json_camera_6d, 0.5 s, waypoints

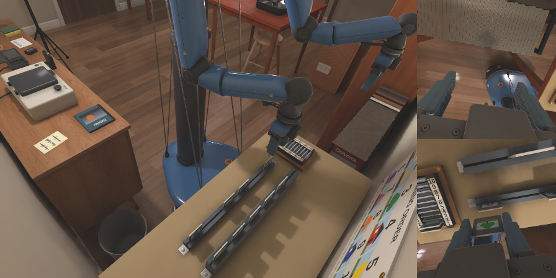R 226 25 829, -6 68 73, -69 50 -52, 49. L 642 -224 984, -5 68 73, -69 50 -52, 94. Base. Camera 739, 5 -68 -73
{"right": {"position": [0.226, 0.025, 0.829], "rotation": [0.718, 0.536, -0.443, -0.693, 0.500, -0.518], "gripper": 0.049}, "left": {"position": [0.642, -0.224, 0.984], "rotation": [0.717, 0.537, -0.444, -0.695, 0.502, -0.516], "gripper": 0.094}, "base": [0.000, 0.000, 0.000]}

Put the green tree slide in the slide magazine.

{"right": {"position": [0.314, -0.036, 0.911], "rotation": [0.718, 0.535, -0.444, -0.694, 0.505, -0.513], "gripper": 0.046}, "left": {"position": [0.642, -0.224, 0.984], "rotation": [0.717, 0.537, -0.444, -0.695, 0.501, -0.516], "gripper": 0.094}, "base": [0.000, 0.000, 0.000]}
